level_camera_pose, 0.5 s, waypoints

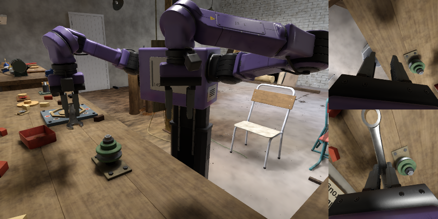R -294 203 608, 1 100 1, 90 -1 43, 19. L 37 163 480, 0 100 0, -100 0 -3, 40. Base. Camera 379, 0 30 95, 100 1 0
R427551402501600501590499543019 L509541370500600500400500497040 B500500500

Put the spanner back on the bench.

R416575382500600500598500521001
